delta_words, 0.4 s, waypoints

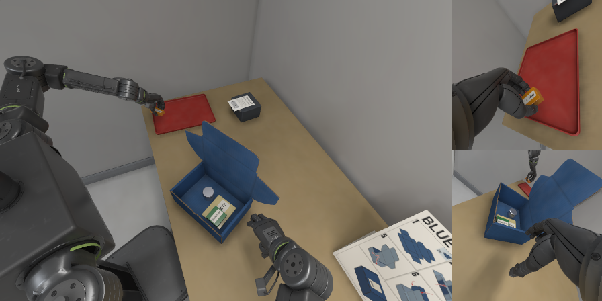R 102 591 129, -4 100 6, -36 -7 93, 74, tips 13 -4 104, 18 83 106, 4 83 105, -11 83 102, -23 82 89. L -297 669 705, 0 100 0, -48 0 -88, 23, tips 13 -19 104, 18 -55 105, 3 -54 105, -10 -54 102, -23 -50 92. Base. Camera 1571, 2 81 58, 100 -2 0

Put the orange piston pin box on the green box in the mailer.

R right 0 tipaway 0 open 1t500500500r500499500l499501499 L right 27 up 31 near 87 cw 26 close 14t499484496i500508498m500506498r500502500l499500500 B500500500
